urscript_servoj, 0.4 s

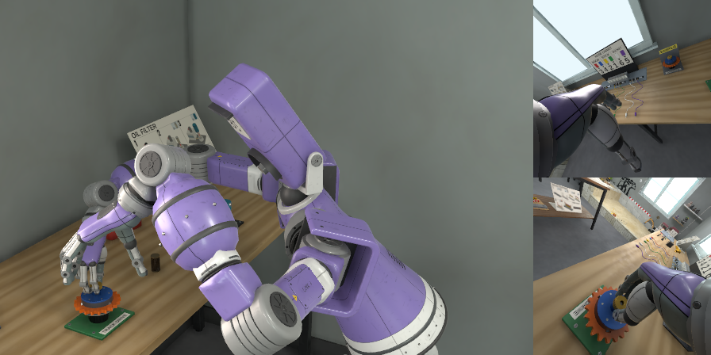R joints 121 43 -94 83 115 -58 -45, 576 -119 102, 0 -1 -100, 24 97 -1, 21, tips 15 27 124, 24 63 126, 6 64 125, -10 40 60. L joints 136 68 -57 108 86 -104 38, 464 308 377, 0 0 -100, -100 0 0, 96, tips 15 12 123, 21 -106 124, 4 -106 125, -13 -107 122. Torso joints 358. Base. Camera 267 1314 933, -7 -93 -36, -100 7 1
servoj([2.1141, 0.7468, -1.6355, 1.4407, 2.0073, -1.0095, -0.7777]) # right
rq_move(200) # right
set_thumb([0.015, 0.027, 0.124]) # right
set_index([0.024, 0.063, 0.126]) # right
set_middle([0.006, 0.064, 0.125]) # right
set_ring([-0.010, 0.040, 0.060]) # right
servoj([2.3757, 1.1805, -0.9873, 1.8909, 1.5004, -1.8220, 0.6603]) # left
rq_move(0) # left
set_thumb([0.015, 0.012, 0.123]) # left
set_index([0.021, -0.106, 0.124]) # left
set_middle([0.004, -0.106, 0.125]) # left
set_ring([-0.013, -0.107, 0.122]) # left
set_torso([0.358])
set_base([0.000, 0.000, 0.0000])

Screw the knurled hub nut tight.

servoj([2.3073, 0.8150, -1.9044, 1.7627, 1.4475, -0.7404, 0.3581]) # right
rq_move(239) # right
set_thumb([0.016, 0.044, 0.120]) # right
set_index([0.022, 0.055, 0.123]) # right
set_middle([0.006, 0.057, 0.122]) # right
set_ring([-0.010, 0.041, 0.057]) # right
servoj([2.3743, 1.1806, -0.9877, 1.8918, 1.4993, -1.8210, 0.6607]) # left
set_base([0.000, 0.000, 0.0003])
